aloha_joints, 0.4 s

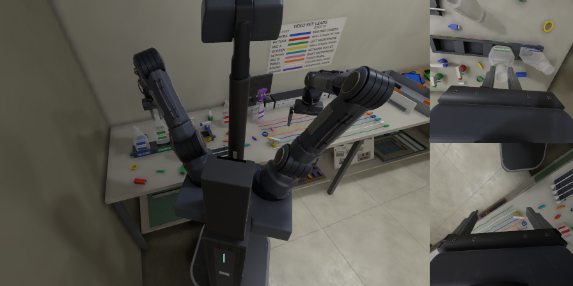R joints -3 -1 1 118 -22 66 13, 332 -252 319, 0 0 -100, 0 100 0, 110. L joints 24 16 -20 97 -11 54 -7, 348 504 236, 0 0 -100, -51 86 0, 26. Torso joints 577. Base. Camera -536 -69 970, 70 20 -69, 24 -97 -3
[0.424, 0.284, -0.349, 1.695, -0.201, 0.944, -0.116, 0.24, -0.047, -0.021, 0.021, 2.059, -0.384, 1.156, 0.234, 1.00, 0.577, 0.000, 0.000, 0.000]

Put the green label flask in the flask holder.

[0.482, 0.313, -0.314, 1.726, -0.194, 0.861, -0.146, 0.15, -0.048, -0.021, 0.021, 2.058, -0.384, 1.157, 0.234, 1.00, 0.577, 0.000, 0.000, 0.000]
